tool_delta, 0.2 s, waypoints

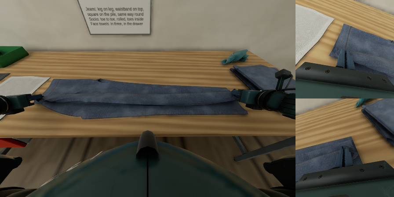R 413 321 326, 8 57 82, 100 -1 -10, 4. L -528 341 318, -10 57 81, 99 -1 13, 3. Base. Head 0 48. Camera 1213, 0 74 67, 100 0 0

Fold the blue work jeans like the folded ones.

R472504483503500498496 L500497500501500500497 E500500
